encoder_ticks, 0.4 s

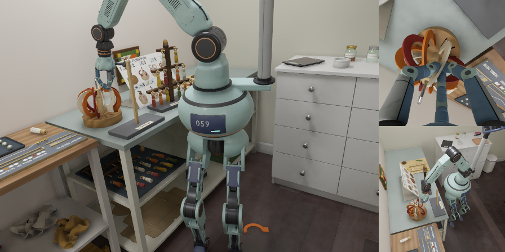R joints 92 30 110 8 30 -89, -47 -514 950, -6 -17 -98, 99 -16 -3, 1, tips 0 -11 146, 5 3 146, -7 3 146. Torso joints 288. Base. Camera 1084 255 1283, -87 -29 -40, -28 96 -7
3096,2395,3298,2134,2394,1041,1,0,-11,146,5,3,146,-7,3,146,288,0,0,2048

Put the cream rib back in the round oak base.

3094,2407,3303,2138,2377,1039,7,0,9,133,-6,-14,135,2,-11,138,288,0,0,2048
